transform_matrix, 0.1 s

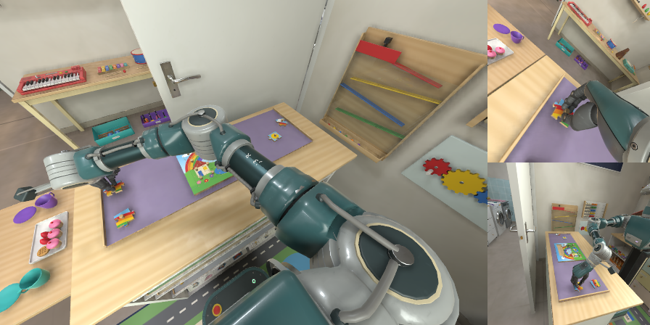R 603 200 47, -1 0 -100, 100 8 -1, 4, tips 15 37 124, 23 56 126, 6 56 125, -10 40 62, -21 39 56. Base. Camera 119 -40 540, 53 -33 -78, -53 -85 0
matrix: -0.084 0.996 -0.011 0.603 0.996 0.084 -0.004 0.200 -0.003 -0.011 -1.000 0.047; gripper: 0.004; thumb: 0.015 0.037 0.124; index: 0.023 0.056 0.126; middle: 0.006 0.056 0.125; ring: -0.010 0.040 0.062; little: -0.021 0.039 0.056
base: 0.000 0.000 0.000

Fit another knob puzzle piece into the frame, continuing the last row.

matrix: -0.086 0.996 -0.009 0.605 0.996 0.086 -0.003 0.178 -0.003 -0.010 -1.000 0.061; gripper: 0.000; thumb: 0.015 0.041 0.123; index: 0.023 0.055 0.125; middle: 0.006 0.054 0.124; ring: -0.010 0.041 0.061; little: -0.021 0.040 0.055
